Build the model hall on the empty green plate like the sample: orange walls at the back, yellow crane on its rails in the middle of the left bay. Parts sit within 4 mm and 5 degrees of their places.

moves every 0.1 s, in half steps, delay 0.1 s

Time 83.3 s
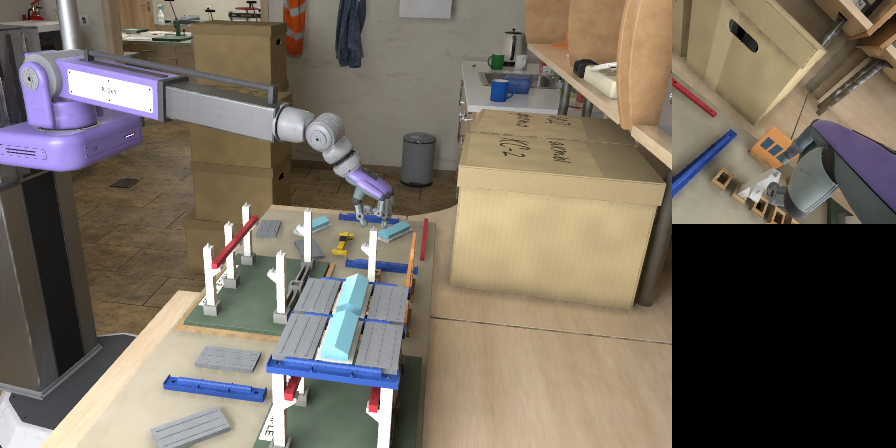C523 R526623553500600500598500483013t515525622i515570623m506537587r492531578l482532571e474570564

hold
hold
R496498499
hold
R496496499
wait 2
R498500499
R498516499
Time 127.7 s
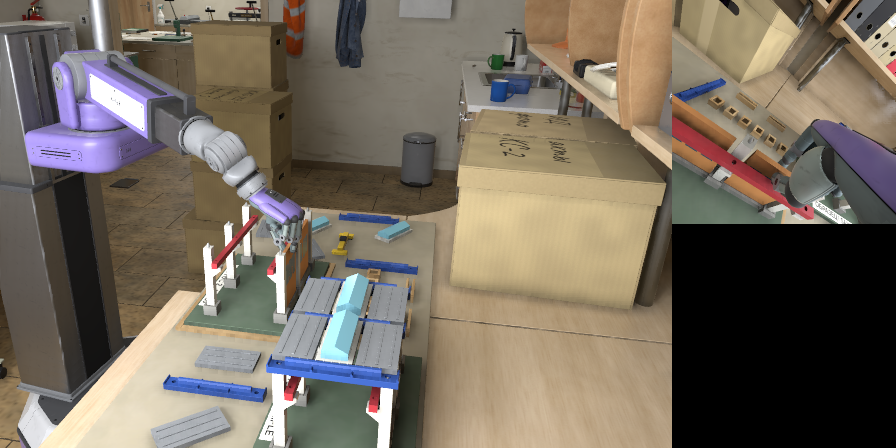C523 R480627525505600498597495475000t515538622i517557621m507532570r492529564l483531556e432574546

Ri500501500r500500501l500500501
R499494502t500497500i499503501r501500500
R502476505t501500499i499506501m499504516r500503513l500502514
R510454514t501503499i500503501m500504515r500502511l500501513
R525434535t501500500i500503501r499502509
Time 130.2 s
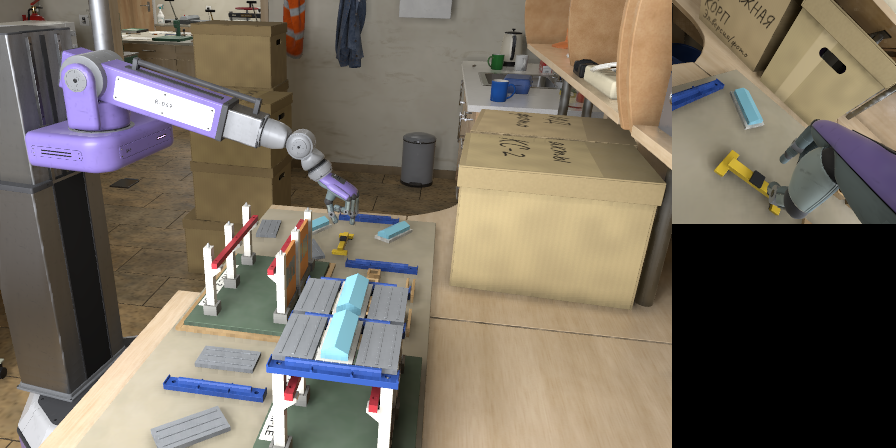C523 R510646609500600500598500482013t515526622i515570623m506536586r492532578l482532570e458589614

R499528502
R498514499
hold
hold
hold
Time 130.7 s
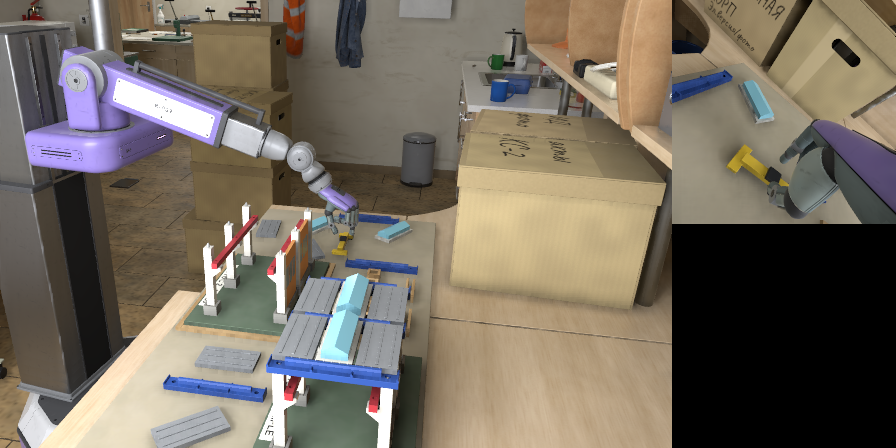C523 R510653611500600500598500483013t515526622i515570623m506536586r492532578l482532570e458595615

hold
hold
hold
R499498497
hold
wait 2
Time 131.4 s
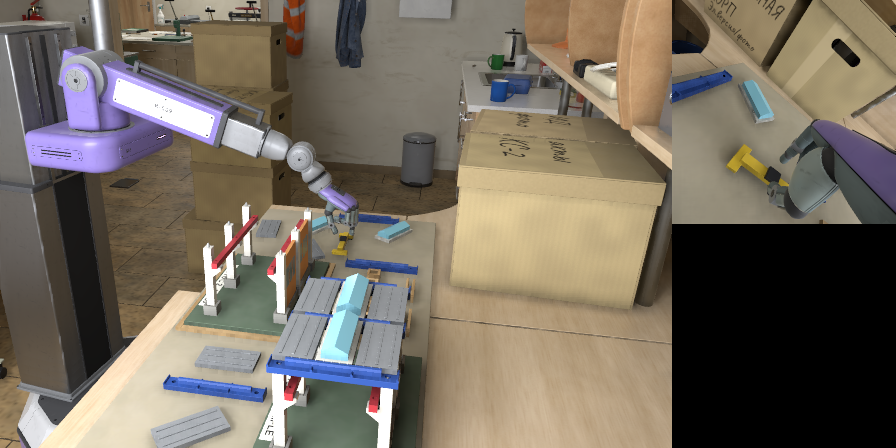C523 R510653611500600500598500483013t515526622i515570623m506536586r492532578l482532570e458595615

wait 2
R498518499
R498536499t500502500i500497499
R498542499i500495500
R499530497t501507498i501490498m500499498r500499498l501500499
R498516499t500502500i500499500m500500501r500500499l501500501
Rt500505499i500498500m500500499l501500500
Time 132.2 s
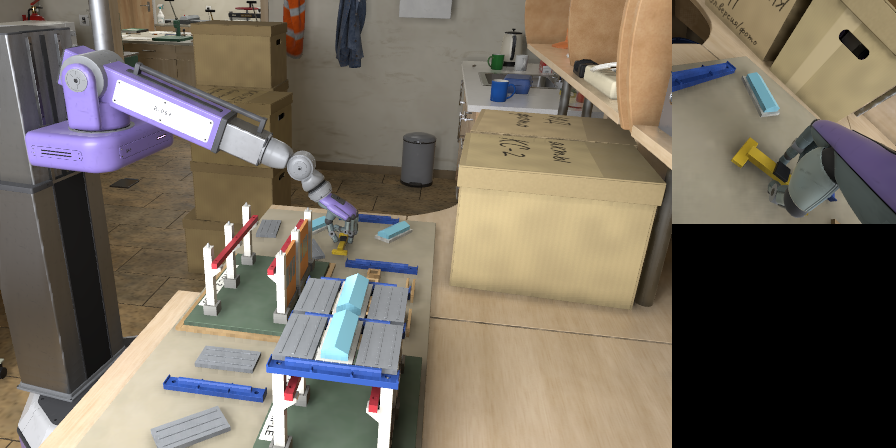C523 R510660611500600500598500483008t515528621i516565622m506536586r492531578l482532570e458600614

R498498499t501509498i501495499m500499496r500499496l501499497
Rt500498501i500504501m500500501r499500500l500500501
Rt500499501i500502500r500500501
Rt500499500i500501500m500501502r500500501l500501502
Rt501508497i501491498m500499497r500499497l501500498
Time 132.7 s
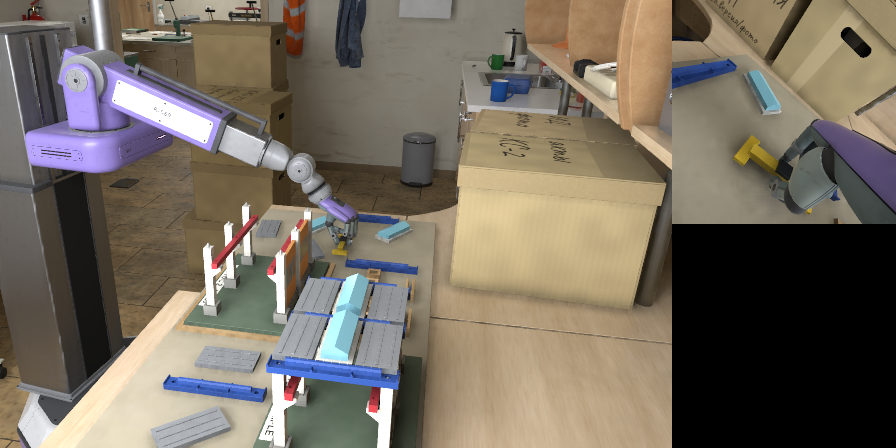C523 R510661611500600500598500483004t515531621i516565623m506536586r491531578l482532570e458601614

Rt499500501i499504501m500501500r500500499l500501501
Rt499502502i499503501r500500501
Rt500501500i500502500m500501501r500500501l500500502
Rt501511496i501490498m500498497r500499496l501499497
Rt502516493i503483496m500498496l502499496
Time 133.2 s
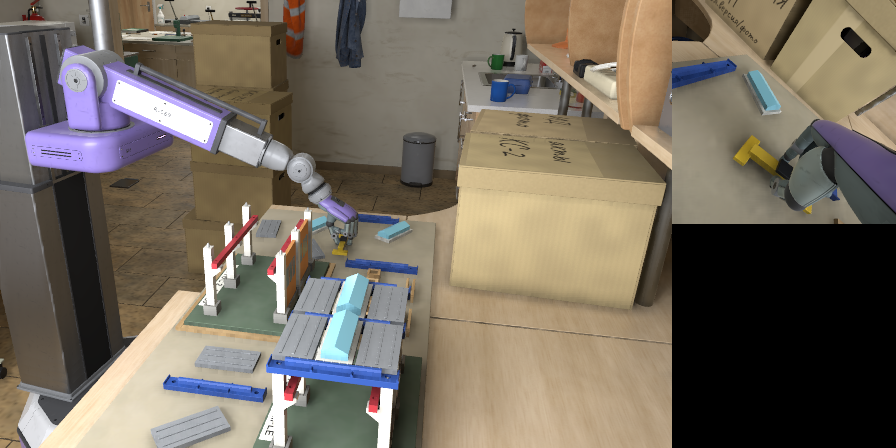C523 R510661611500600500598500483002t515534622i515565623m506537586r491531578l482532570e458601614

Rt501514495m500498496r500499496
Ri502487497m500498496r500499496l502500496
Ri501488497m500499496r500499496l502500496
Rt502514495m500499496r500499496
Rm500499496r500499496l501499496
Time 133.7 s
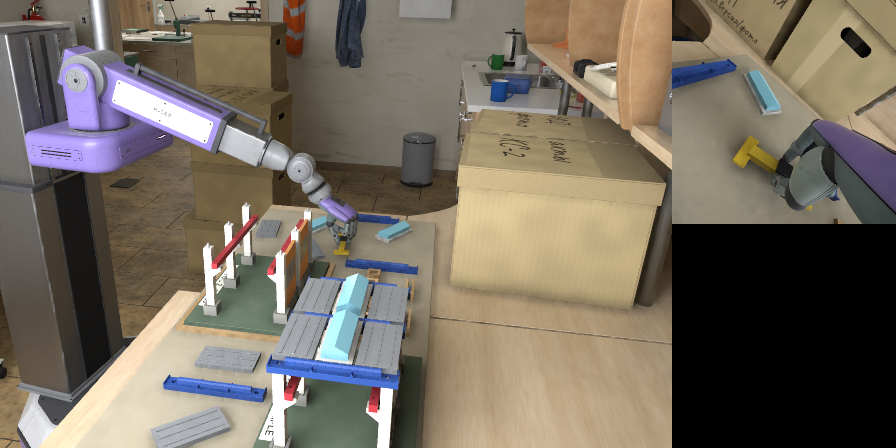C523 R510660611500600500598500483000t515536621i516561622m506534580r492530573l483531564e458601614

Rm500499496r500499496l500499496
Rm501499496r500499496
Rm501499496r500499496l500500498
R498496499m500499496r500500496l500501498
R498494499
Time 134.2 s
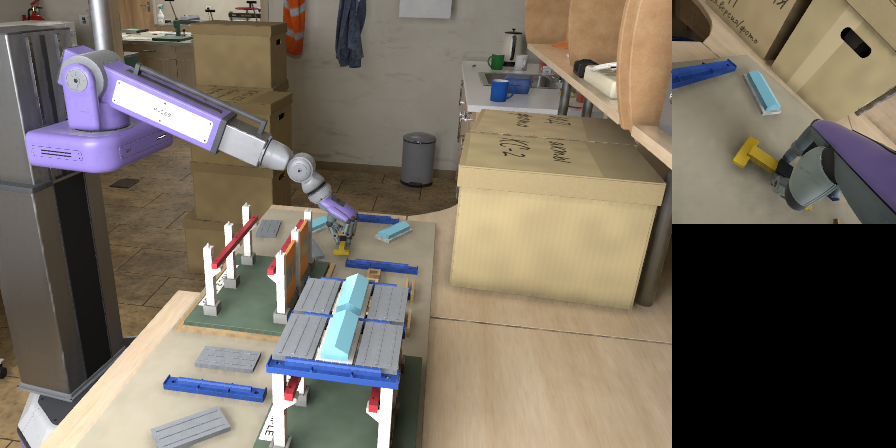C523 R510660611500600500598500483000t515536621i516560622m507532574r492528567l483530558e458601614

R498490499t503515494i502489497m500500497r500500497
R501482496
R502468494502502501500
R512446481502508501500
R524420464500520500500
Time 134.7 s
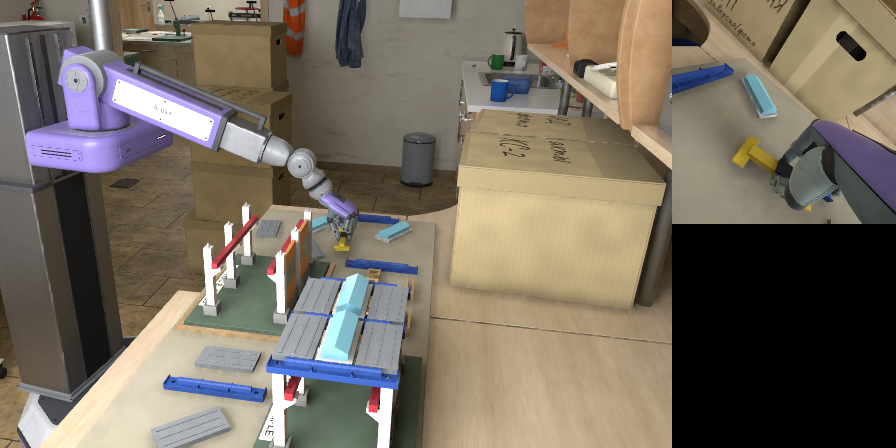C523 R510656610500600500598500482000t515536621i516560622m507532570r492528565l483531557e458598614

R534408444500530500500
R536406433500538500500
R533414425500540500500
R525422424498542499500
R514432424498544499500
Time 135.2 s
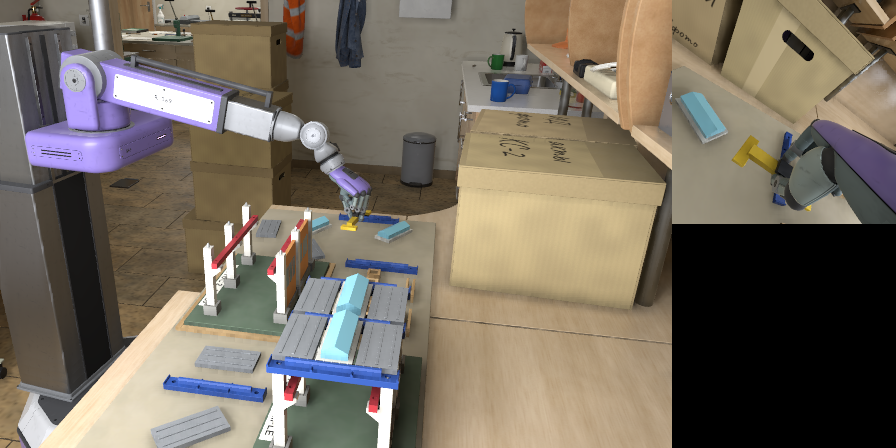C523 R518636596500600501590501457000t515536621i517560622m507532570r492528565l483531557e466582609

R504438427498544499500
R497444430498542499500
R486450430500542500500
R476454433500542500500
R466458438500544500500
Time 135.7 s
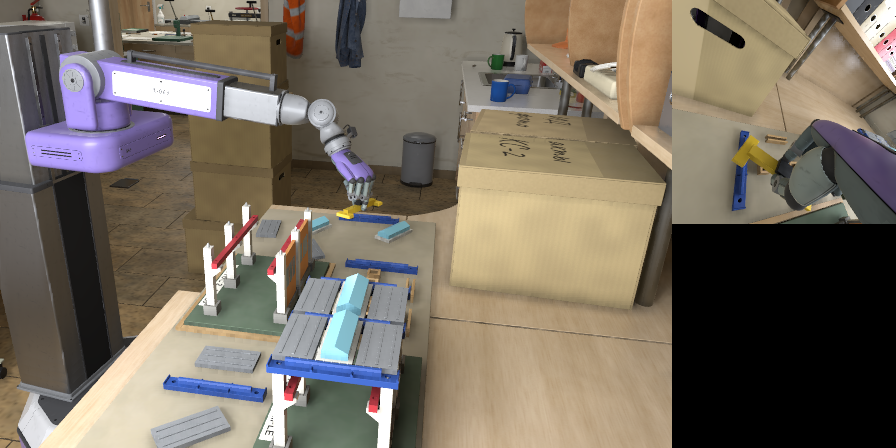C523 R518622579500600501569501428000t515536621i517560622m507532570r492528565l483531557e471570602

R456462441497544501500
R448466446497544501500
R439470451499542502500
R432476455500542500500
R421480459500542500500
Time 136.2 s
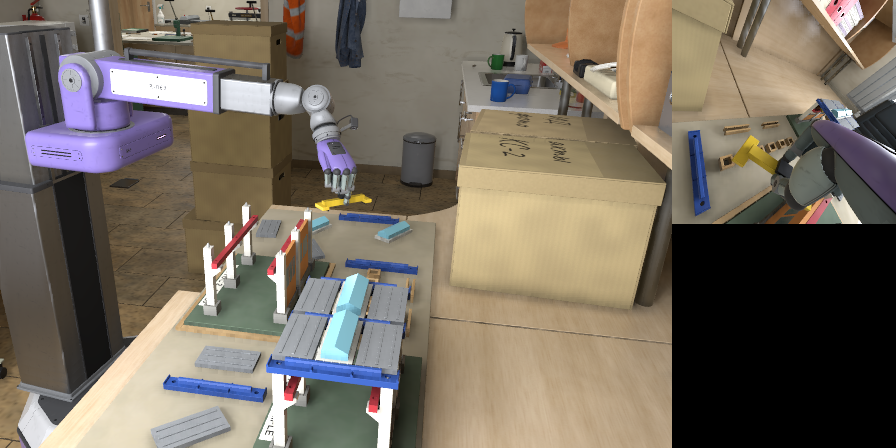C523 R507614566500600501540501408000t515536621i517560622m507532570r492528565l483531557e468563597

R415486465499542502500
R406492471499542502500
R400498475499542502500
R393508483499542502500
R387522489501542503500
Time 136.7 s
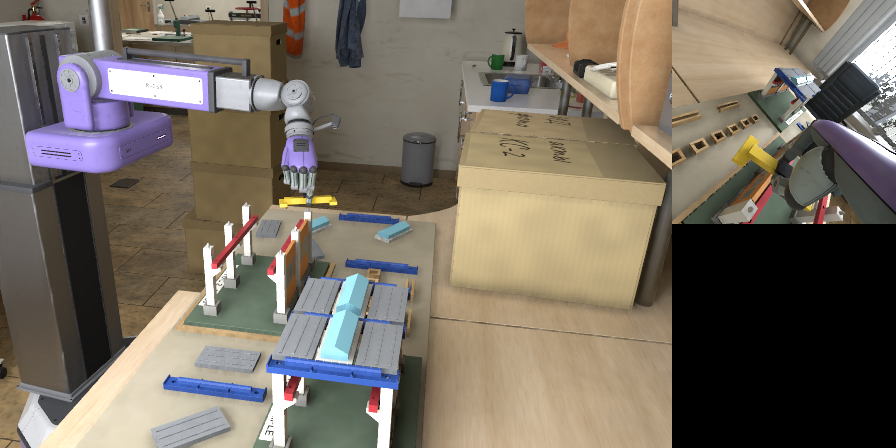C523 R486612558501600500506500400000t515536621i517560622m507532570r492528565l483531557e457561593

R400534494501536503500
R423542499500526500500
R454542502499516502500
R478536500
R492522499
